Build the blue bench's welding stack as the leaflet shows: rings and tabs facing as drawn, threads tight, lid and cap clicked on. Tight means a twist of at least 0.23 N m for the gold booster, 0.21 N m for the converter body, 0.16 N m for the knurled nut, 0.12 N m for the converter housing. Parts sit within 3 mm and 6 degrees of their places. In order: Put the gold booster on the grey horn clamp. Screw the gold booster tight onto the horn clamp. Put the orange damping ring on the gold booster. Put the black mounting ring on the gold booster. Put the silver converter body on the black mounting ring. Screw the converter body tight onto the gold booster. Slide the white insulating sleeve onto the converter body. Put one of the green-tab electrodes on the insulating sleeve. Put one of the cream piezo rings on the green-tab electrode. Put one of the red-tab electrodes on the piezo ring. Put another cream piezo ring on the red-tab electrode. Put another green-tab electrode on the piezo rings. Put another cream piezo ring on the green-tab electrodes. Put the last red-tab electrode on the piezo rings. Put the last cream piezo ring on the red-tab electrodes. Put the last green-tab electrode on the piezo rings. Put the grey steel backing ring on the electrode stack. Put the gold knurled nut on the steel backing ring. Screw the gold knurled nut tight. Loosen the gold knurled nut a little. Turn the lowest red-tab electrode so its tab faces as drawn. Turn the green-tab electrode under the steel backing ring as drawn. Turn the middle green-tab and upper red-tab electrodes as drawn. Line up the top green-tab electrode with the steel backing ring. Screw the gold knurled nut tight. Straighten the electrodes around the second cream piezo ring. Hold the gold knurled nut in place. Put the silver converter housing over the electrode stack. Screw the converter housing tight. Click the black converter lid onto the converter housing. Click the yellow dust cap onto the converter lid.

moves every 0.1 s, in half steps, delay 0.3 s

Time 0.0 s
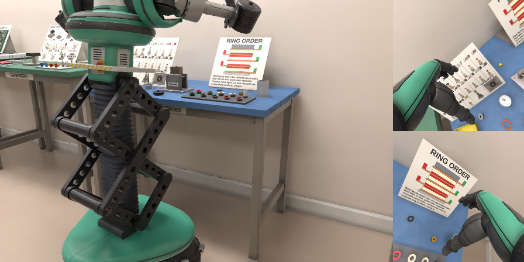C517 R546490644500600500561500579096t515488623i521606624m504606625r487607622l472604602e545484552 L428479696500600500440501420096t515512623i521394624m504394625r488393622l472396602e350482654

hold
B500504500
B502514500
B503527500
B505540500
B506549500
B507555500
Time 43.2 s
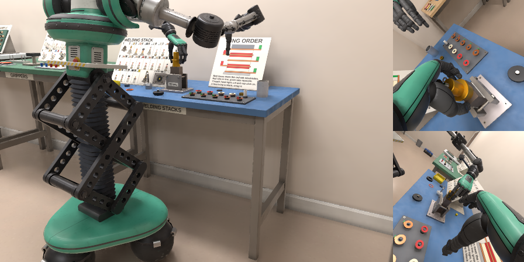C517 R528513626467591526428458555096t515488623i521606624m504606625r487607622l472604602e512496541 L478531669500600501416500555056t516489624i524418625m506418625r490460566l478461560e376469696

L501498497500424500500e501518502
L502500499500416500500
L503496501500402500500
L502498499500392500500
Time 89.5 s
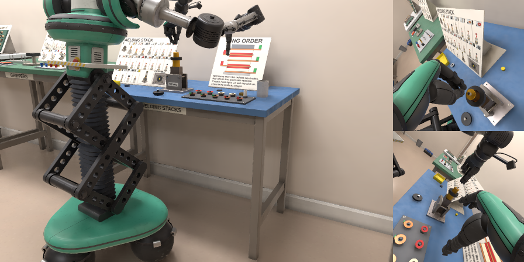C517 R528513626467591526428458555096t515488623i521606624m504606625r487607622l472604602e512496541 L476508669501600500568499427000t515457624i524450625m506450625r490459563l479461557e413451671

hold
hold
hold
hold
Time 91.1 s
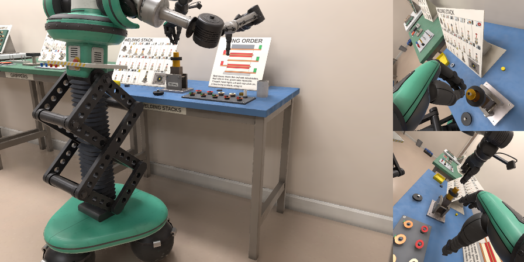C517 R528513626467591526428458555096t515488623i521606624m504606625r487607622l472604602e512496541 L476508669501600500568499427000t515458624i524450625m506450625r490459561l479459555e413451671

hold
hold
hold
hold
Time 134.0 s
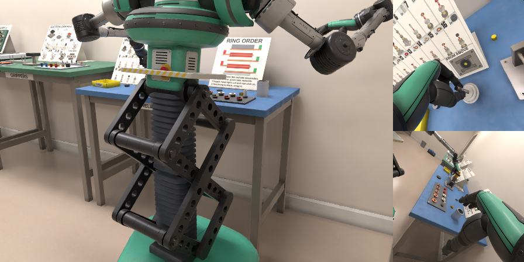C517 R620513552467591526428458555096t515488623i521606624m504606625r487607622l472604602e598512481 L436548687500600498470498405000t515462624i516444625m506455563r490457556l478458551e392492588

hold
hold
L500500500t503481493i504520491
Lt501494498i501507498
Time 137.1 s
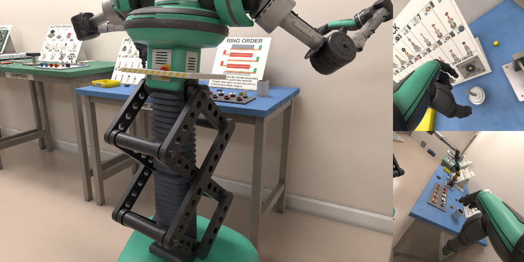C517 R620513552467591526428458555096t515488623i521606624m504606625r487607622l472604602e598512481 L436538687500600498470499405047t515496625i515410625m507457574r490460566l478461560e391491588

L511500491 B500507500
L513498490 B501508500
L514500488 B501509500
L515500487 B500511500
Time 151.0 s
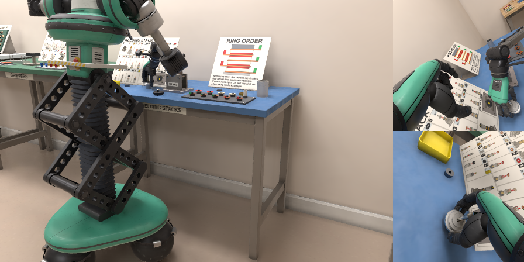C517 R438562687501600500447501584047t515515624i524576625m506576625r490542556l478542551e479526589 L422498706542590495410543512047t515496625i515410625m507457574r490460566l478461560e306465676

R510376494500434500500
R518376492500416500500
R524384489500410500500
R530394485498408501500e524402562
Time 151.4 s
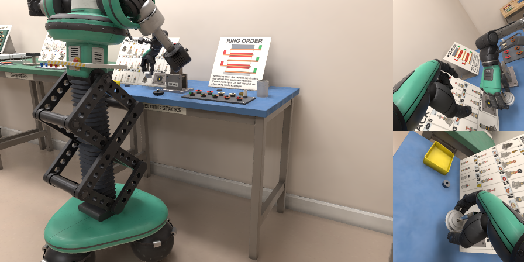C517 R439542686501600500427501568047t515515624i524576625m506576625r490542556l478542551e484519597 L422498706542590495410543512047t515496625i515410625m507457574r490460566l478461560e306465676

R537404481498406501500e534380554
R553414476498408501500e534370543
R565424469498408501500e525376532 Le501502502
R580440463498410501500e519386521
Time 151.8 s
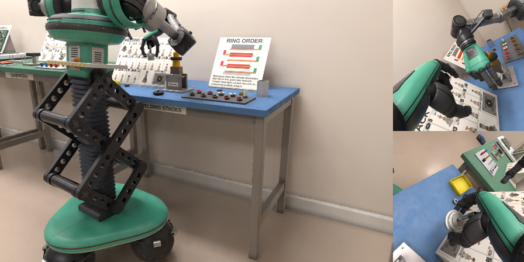C517 R444523684501600501402501519047t515515624i524576625m506576625r490542556l478542551e487506606 L422498706542590495410543512047t515496625i515410625m507457574r490460566l478461560e306465676

R593454458498410501500t503522496i498488498r500501500e515400510
R603474454498418501500e520408495
R602490453497430499500e524408482
R581504460497454499500e522434478
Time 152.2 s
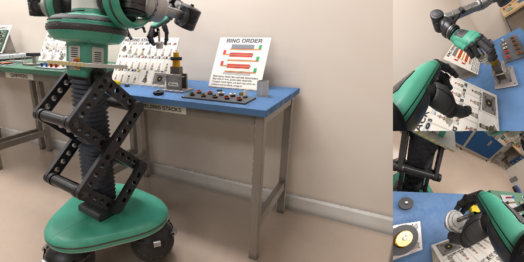C517 R460508676501600501414501448047t515515624i524576625m506576625r490543556l478542551e494476613 L422498706542590495410543512047t515496625i515410625m507457574r490460566l478461560e306465676

R552508474497476499500e513468486
R525510488e505492493
Re501496497
R502500499500500500500
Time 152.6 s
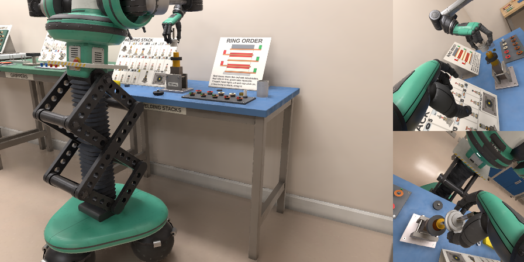C517 R475507669500600501437501422047t516514624i524576625m506576625r490543556l478542551e498464610 L422498706542591495410543512047t515496625i515410625m507457574r490460566l478461560e306466676

hold
R500498500
R498506501499500498500
R497514499e498496504
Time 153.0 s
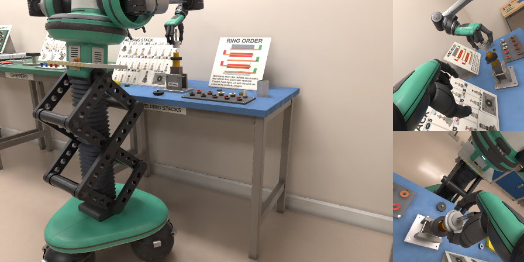C517 R477508668500600500439500421047t516514624i524576625m506576625r490543556l478542551e499463609 L422498706542590495410543512047t515496625i515410625m507457574r490460566l478461560e306465676

R497516499e498494501
R500512500e500494500
R500508500e500498500
hold
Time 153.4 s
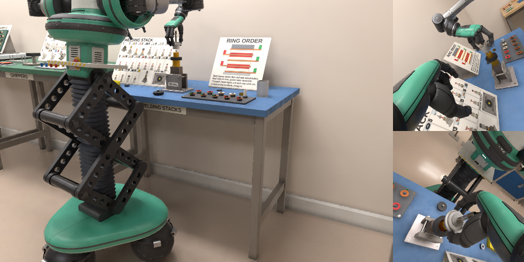C517 R477511668501600500439500421047t516514624i524576625m506576625r490543556l478542551e498463609 L422498706542590495410543512047t515496625i515410625m507457574r490460566l478461560e306465676

Rt500522496m500490498
hold
hold
R500502500t502520497i498489499m500490498
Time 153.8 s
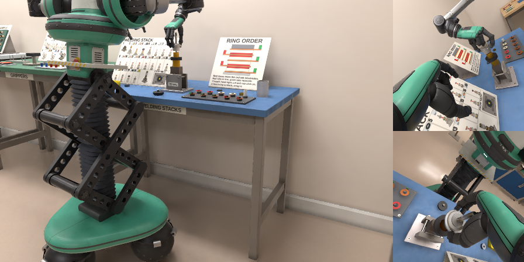C517 R477512668501600500439500421047t516514624i524576625m506576625r490543556l478542551e498463609 L422498706542590495410543512047t515496625i515410625m507457574r490460566l478461560e306466676

R500506500t502519497i498490499
R499508498m500491498
R500506500500508500500t502518497
R500504500500544500500i499490498
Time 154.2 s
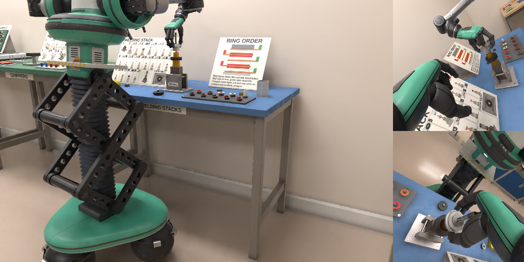C517 R477513668501600500439500421047t515515624i524577626m506577625r490543556l478542551e498463609 L422498706542590495410543512047t515496625i515410625m507457574r490460566l478461560e306466676

R500502500500584500500t502517498e544504449
R500502500500606500500
R503502501500610500500m500492498e558496413
R503502501501610502500
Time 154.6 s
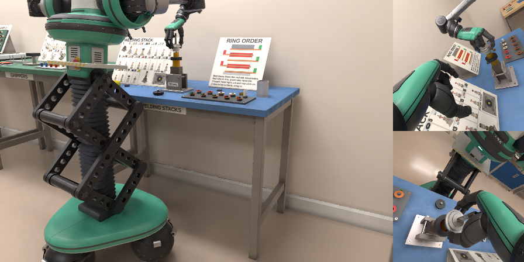C517 R477513668501600499419501442047t515514624i524576625m506576625r490543556l478542551e502464604 L422498706542590495410543512047t515496625i515410625m507457574r490460566l478461560e306465676

R501500502501612502500e550492402
R501500502501612502500
R503500501501610502500e529474410
R502498499503606501500
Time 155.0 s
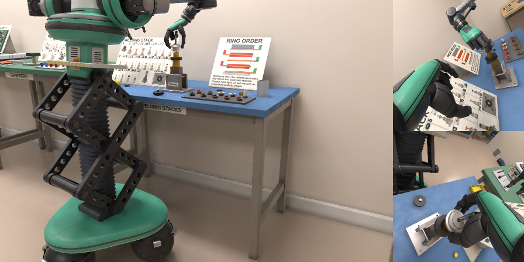C517 R477513668501600499400501505047t514514624i524576625m506576625r490543556l478542551e511463592 L422498706542590495410543512047t515496625i515410625m507457574r490460566l478461560e306465676

R500498500503600501500e506444439
R500498500504594502500
R500498500503586501500e489436474
R500498500503582501500
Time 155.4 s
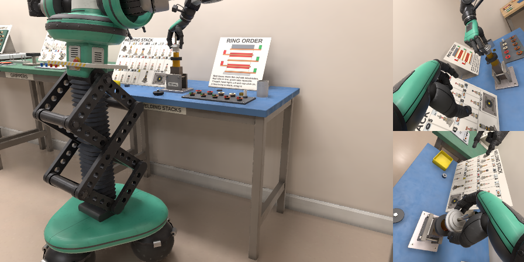C517 R477514668501600499438501579046t515515624i524576625m506576625r490543556l478542551e517455572 L422498706542590495410543512047t515496625i515410625m507457574r490460566l478461560e306465676

R500496500500582500500e491474505
R500496500500584500500e502512515
R500496500500590500500
R500496500502600499500
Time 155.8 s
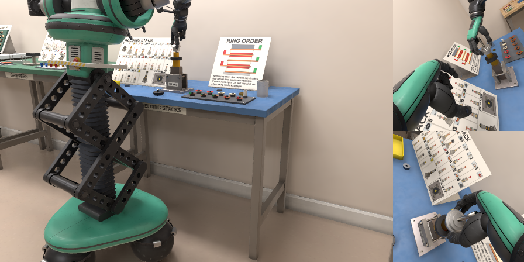C517 R477513668500600500493500600046t514515624i524576625m506576625r490543556l478542551e515445569 L422498706542590495410543512047t515496625i515410625m507457574r490460566l478461560e306465676

R500496500502608499500
R500496500501612497500
R500496500499612498500e451482595
R500494500499612498500e439478595
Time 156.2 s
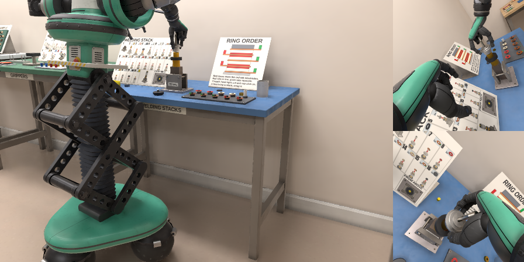C517 R477513668499600501557500582046t514515624i524576625m506576625r490543556l478542551e512446579 L422498706542591495410542512047t515496625i515410625m507457574r490460566l478461560e306465676

R500496500499592498500t502510499i499495499m500496499
R500496500499550498500t501501500i500499500m500499500
Rt501500500i500501500m500501500
Rt501499500i500502500m500501500
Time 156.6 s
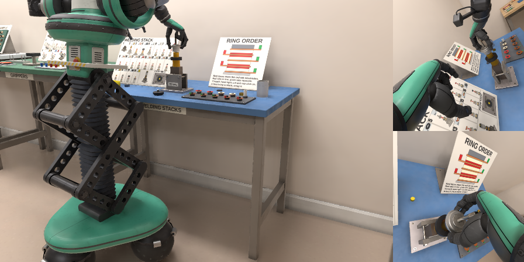C517 R477513668500600502598499522047t514514624i524576625m506576625r490543556l478542551e503443597 L422498706542591495410543512047t515496625i515410625m507457574r490460566l478461560e306465676

R499498498498502501500t501499500i500503500m500502500
Rt501499500i500503500m500503500
Rt501494500i500507500m500508500r500499502l500499501
Rt501496500r500500504l501498505
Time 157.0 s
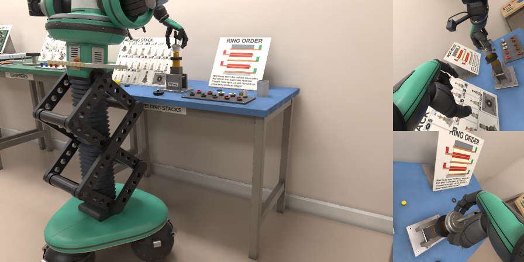C517 R477513668500600502599499515051t514511624i524578625m506578626r490543556l478542551e502443598 L422498706542591495410543512047t515496625i515410625m507457574r490460566l478461560e306465676

Rr500499504l500499504
Ri500502500r500497504l500500504
Rt500501500r500498504l500499504
Rr500499505l501499504
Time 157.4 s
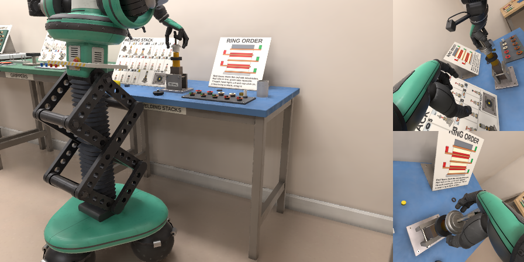C517 R477513668500600502599500514062t515507625i524585625m506585626r490542560l478540554e502443598 L422498706542590495410543512047t515496625i515410625m507457574r490460566l478461560e306465676

R500500500500480500500e506494487
R501500502500440500500
R502498499500406500500l500500501e543498427
R501498497500392500500
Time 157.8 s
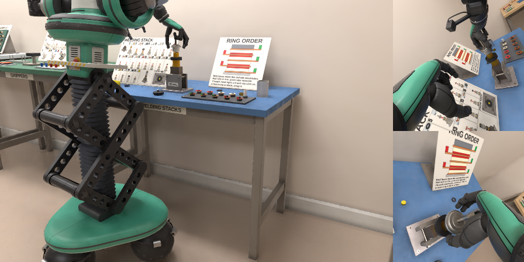C517 R477513668500600501599500515062t515508625i524585625m506586626r490540565l479539559e502443598 L422498706542590495410543512047t515496625i515410625m507457574r490460566l478461560e306465676

R499498498500388500500e547514406
R498500501500388500500
R498498501501394502500
R500498500501402502500e522524441
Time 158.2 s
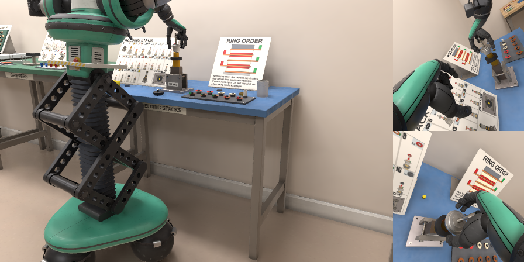C517 R477513668500600500562500578062t515508625i524586625m506586626r490540566l479539560e511444582 L422498706542590495410543512047t515496625i515410625m507457574r490460566l478461560e306465676

R500498500503408501500
R501496502503412501500
R501498502501414502500
R498498501501412502500e512568509
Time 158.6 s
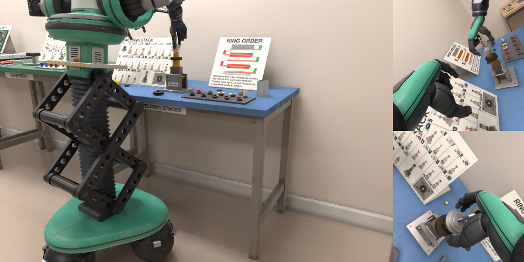C517 R477513668501600500496500600062t515508625i524586625m506586626r490540566l479539560e516448570 L422498706542590495410543512047t515496625i515410625m507457574r490460566l478461560e306465676

R498498501499406503500
R502500499499398503500
R500498500501392502500
R497500499501390502500
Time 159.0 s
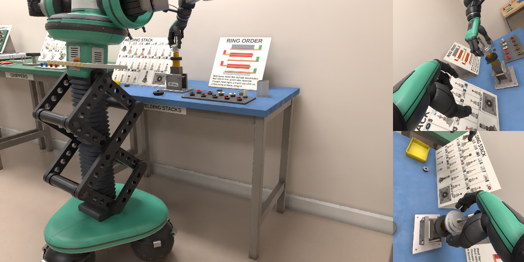C517 R477513668501600500438501578062t515508625i524586625m506586626r490540566l479539560e518460571 L422498706542590495410543512047t515496625i515410625m507457574r490460566l478461560e306465676

R497500499500390500500
R497500499498390501500t500504500i500496500m500496500e455508595
R499498498497390499500t500505500i500494500m500495500
R499498498499390498500m500495500
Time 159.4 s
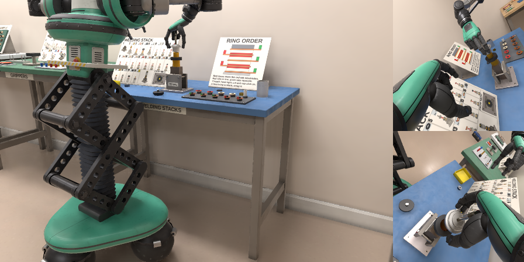C517 R477513668500600501403500523062t515508625i524586625m506586626r490540566l479539560e516466582 L422498706542591495410542512047t515496625i515410625m507457574r490460566l478461560e306465676

R499498498499390498500t500504500i500495500m500495500e439488579
R499498498499402498500t500504500i500495500m500495500e445470564
R500496500498442497500t500499500i500495500m500494500
R502498499498478497500i499500500m500494500
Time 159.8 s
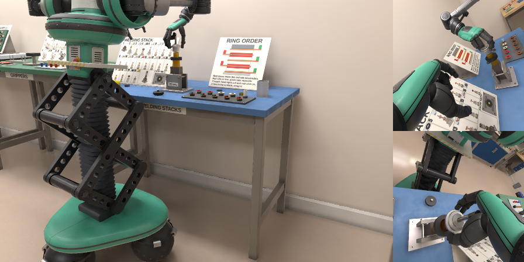C517 R477513668499600501420500440052t515513625i524579625m506580626r490540566l479539560e503467604 L422498706542591495410542512047t515496625i515410625m507457574r490460566l478461560e306465676

Rt500505500i500498500m500498499
Rt500513498i500495499m500497498r500500498l500500498
Rt501518497i499492499m500493497r500500497l501500497
Rt501516498i499492499m500491498r500500497
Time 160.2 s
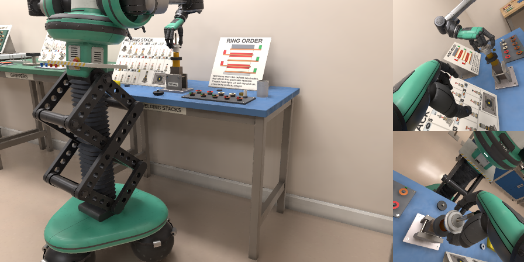C517 R476513668500600500439500421050t515512625i523578625m506576626r490540566l479539560e498464609 L422498706542590495410543512047t515496625i515410625m507457574r490460566l478461560e306465676

Rt501516498i499490499m500489498r500500497l501501497
Rr500500497
R500498500500514500500r500500497l500500498
R500500500502552499500t502517498r500500497l500500498e529498470
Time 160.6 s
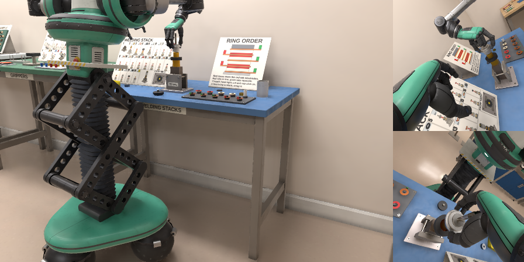C517 R477513668500600500439500421047t515515624i524577625m506576625r490540563l479539557e498464609 L422498706542590495410543512047t515496625i515410625m507457574r490460566l478461560e306465676

R500500500502588499500
R502498499500606500500m500491497r500501498l500501498e558504425
R502500499501612502500e558498413
R501500502501612502500 Le501498502
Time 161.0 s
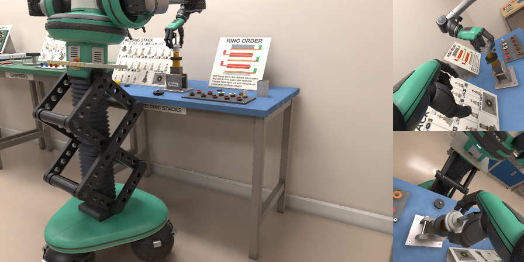C517 R477513668501600500417501445047t515514624i524576625m506576626r491540559l479540553e503464603 L422498706542590495410543512047t515496625i515410625m507457574r490460566l478461560e306465676

R501498502503612501500r499501499l500501499
R500500500503610501500
R500500500503610501500e526472413
R500500500501604502500r500501499l500500499
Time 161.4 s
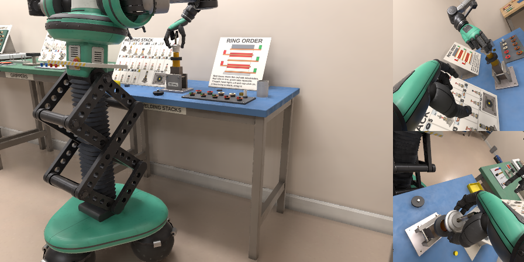C517 R477513668501600500402501520047t515514625i524576625m506576625r490541557l479541552e514463586 L422498706542590495410543512047t515496625i515410625m507457574r490460566l478461560e306465676

R500500500501598502500e504446447
R500498500503592501500
R500498500502586499500
R500500500500582500500
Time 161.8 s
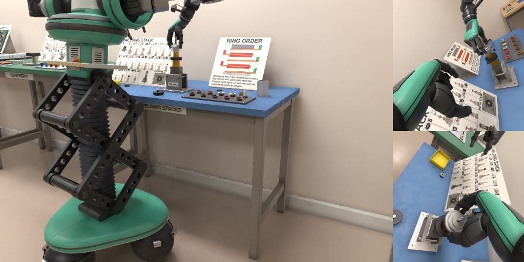C517 R477513668500600500434501575047t515514625i524576625m506575625r490542556l478542551e517459574 L422498706542590495410543512047t515496625i515410625m507457574r490460566l478461560e306466676

R500500500500584500500e490472510
R500500500500588500500
R500500500499594498500
R500500500499602498500
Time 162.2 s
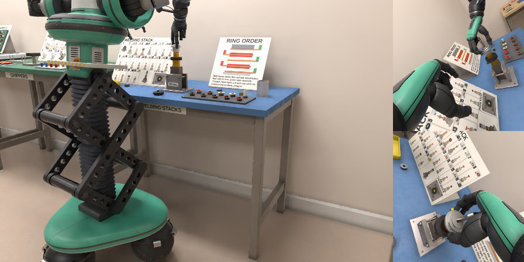C517 R477513668500600500489500599047t515514625i524576625m506575625r490542556l478542551e516448569 L422498706542590495410543512047t515496625i515410625m507457574r490460566l478461560e306465676

R500500500501608497500e464472581
R500500500499612498500
R500498500498612497500t503518497i498491498m501492498r500501499e447482595
R500500500498610497500t503516498i498492499m501493499
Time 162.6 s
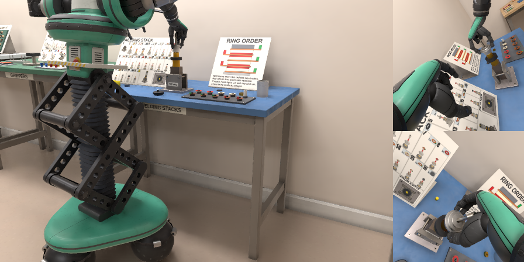C517 R477513668499600501562500578047t515514625i524576625m506575625r490542556l478542551e511442581 L422498706542591495410543512047t515496625i515410625m507457574r490460566l478461560e306465676

R498498501499578498500t501508500i499497500m500497500r499500500
R498498501497538499500t500501500i501501500m499500500r500499501
Rt501499500i501501500m499501499
Rt501499500i500502500m500502499
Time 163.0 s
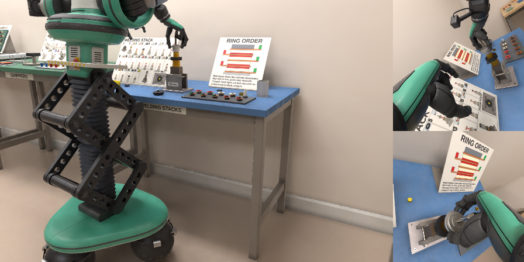C517 R477513668500600501598500519048t514513625i523576625m506575626r490543556l478542551e502441597 L422498706542591495410543512047t515496625i515410625m507457574r490460566l478461560e306465676

Rt501499500i500503500m500502500
Rt501497500i500504500m500504500
Rt501495500i500507500m500508500r500499502l500499503
Rt501497500m501507500r500499506
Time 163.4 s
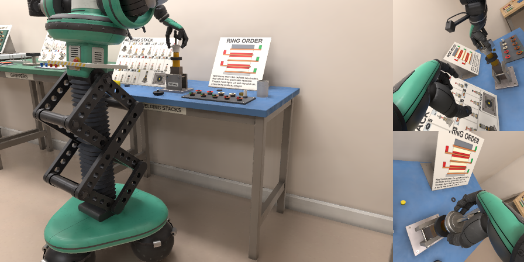C517 R477513668500600500599500514052t514511625i524578626m505578625r490542556l478542551e501441599 L422498706542591495410543512047t515496625i515410625m507457574r490460566l478461560e306465676

Rl501498505
Rt500501500l501499504
Rr500500502
R499500498500498500500r500500502l500500503
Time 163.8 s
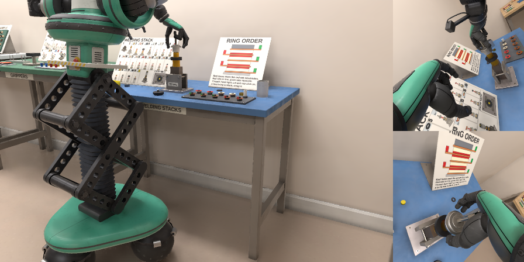C517 R477513668500600500599500514063t515507625i524585626m506585625r490541561l478540554e501441599 L422498706542590495410543512047t515496625i515410625m507457574r490460566l478461560e306465676

R500500500500468500500r500500502l500500502e514492476
R500500500500428500500r500500502l500500502
R500500500501400502500e548498419
R501500497501390502500r500499501
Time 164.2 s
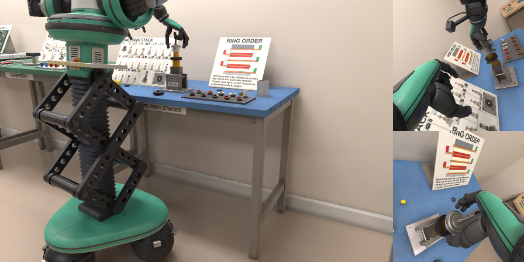C517 R477513668500600500598500522062t515508625i524585626m506585625r490541564l478539558e501441597 L422498706542590495410543512047t515496625i515410625m507457574r490460566l478461560e306465676

R499498498501390502500
R497500499501390502500e541528414
R498498501503396501500
R500498500503404501500
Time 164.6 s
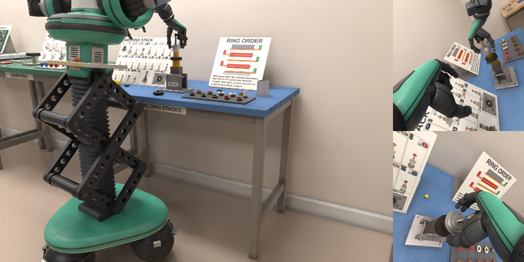C517 R477513668500600499557501582062t515508625i524585626m506585625r490540566l478539559e511443581 L422498706542590495410543512047t515496625i515410625m507457574r490460566l478461560e306465676

R500500500501410502500e515526466
R501500502501414502500
R501498502501414502500e512548497
R500498500501410502500e514580513
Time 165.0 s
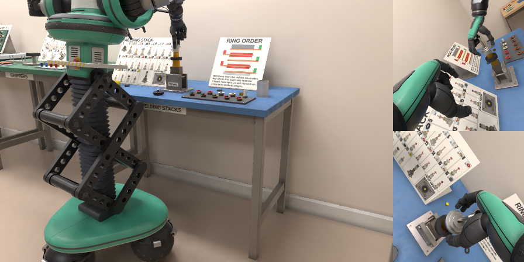C517 R477513668501600499491501600062t515508625i524585626m506585625r490540566l478539559e516448570 L422498706542590495410543512047t515496625i515410625m507457574r490460566l478461560e306465676

R499500498501402502500
R500502500499396503500
R498498501499392503500
R497498499499390503500e473524585
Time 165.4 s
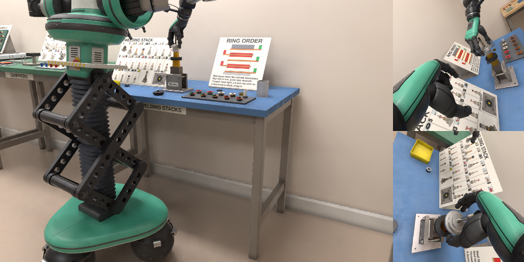C517 R477513668502600500433501575062t515508625i524585626m506585625r490540566l478539559e518461572 L422498706542591495410542512047t515496625i515410625m507457574r490460566l478461560e306466676

R499498498498390501500
R499498498500390500500t500504500i500495500m500495500
R499502498499390498500e446500594
R499500498499390498500t500504500i500495500m500495500
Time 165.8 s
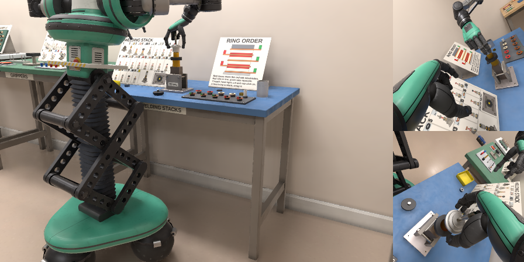C517 R477513668500600501400500507062t515508625i524585626m506585625r490540566l478539559e513467588 L422498706542590495410543512047t515496625i515410625m507457574r490460566l478461560e306465676

R499498498497390499500t500504500i500495500m500495500e438480580
R499500498497412499500i500495500m500495500e449474559
R500498500498454497500t500499500i500495500m500495500
Rt499500500i499499500m500501500
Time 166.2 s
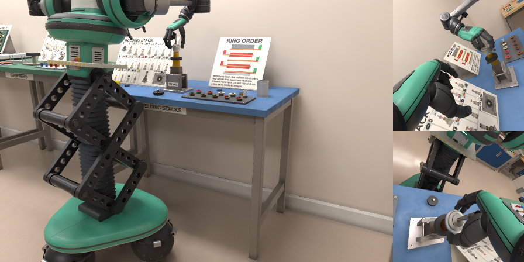C517 R477513668499600501424500435051t515513625i524579626m506579625r490540566l478539559e502466605 L422498706542591495410542512047t515496625i515410625m507457574r490460566l478461560e306465676

Rt500507499i499496499m500498499r500500499l501500499
Rt501514498i499493499m500495499r500500497l501500497
Rt501517497i500491498m500492498
Rr500500497l501500497
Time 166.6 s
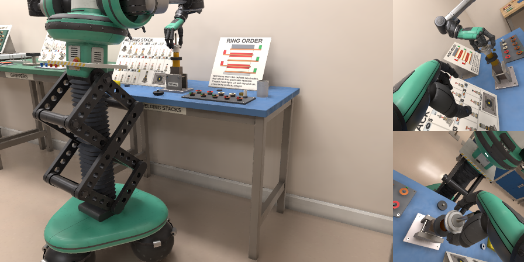C517 R477513668500600500439500421050t515513625i523577626m506577625r490540566l479539559e499463609 L422498706542590495410543512047t515496625i515410625m507457574r490460566l478461560e306465676

Rt501517498i499489499m500491498r500500497
Rr500500497l500500498
Rt502517498r500500497l500500498
R500498500500506500500
